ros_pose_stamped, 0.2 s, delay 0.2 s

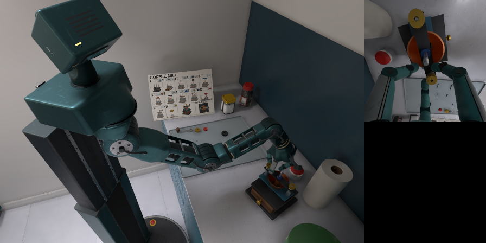R 579 302 182, 0 0 -100, -99 -13 0, 35, tips 0 -24 152, 21 12 152, -25 15 154. Base. Camera 407 -344 991, -26 68 -68, 95 32 -4
pose: {position: {x: 0.5787, y: 0.3021, z: 0.1823}, orientation: {x: -0.751, y: 0.661, z: 0.001, w: 0.000}}
gripper: {position: 0.0352}
thumb: {thumb_x: 0.0000, thumb_y: -0.0245, thumb_z: 0.1523}
index: {index_x: 0.0207, index_y: 0.0120, index_z: 0.1522}
middle: {middle_x: -0.0254, middle_y: 0.0147, middle_z: 0.1538}
base: {forward: 0.0000, left: 0.0000, turn_left: 0.000}

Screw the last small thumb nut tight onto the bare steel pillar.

pose: {position: {x: 0.5710, y: 0.3200, z: 0.1826}, orientation: {x: -0.751, y: 0.661, z: 0.001, w: 0.000}}
gripper: {position: 0.0295}
thumb: {thumb_x: 0.0000, thumb_y: -0.0247, thumb_z: 0.1524}
index: {index_x: 0.0217, index_y: 0.0120, index_z: 0.1522}
middle: {middle_x: -0.0193, middle_y: 0.0110, middle_z: 0.1518}
base: {forward: 0.0000, left: 0.0000, turn_left: -0.001}
